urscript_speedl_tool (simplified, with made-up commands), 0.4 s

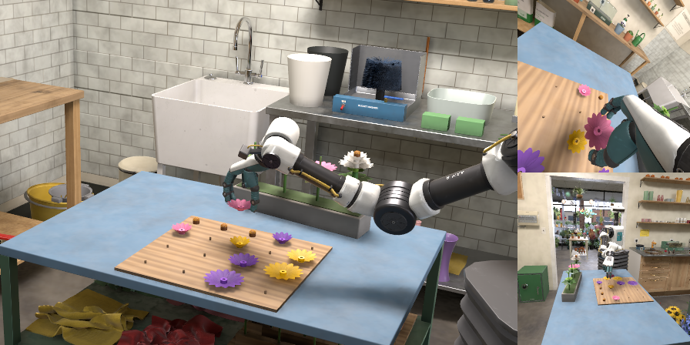R -4 677 1785, -1 100 1, -70 -1 72, 68, tips 15 5 124, 24 88 125, 6 88 125, -10 41 59, -22 40 53. Base. Camera 1702, 2 32 95, 100 -6 0

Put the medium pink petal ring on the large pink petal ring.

speedl(in_tool([-0.231, 0.009, -0.125, 0.00, -0.01, 0.80]), a=5)
rq_move(114)
set_thumb([0.000, 0.000, 0.000])
set_index([0.000, 0.000, 0.000])
set_middle([0.000, 0.000, 0.000])
set_ring([0.000, 0.000, 0.000])
set_little([0.000, 0.000, 0.000])
set_base([0.000, 0.000, 0.000])
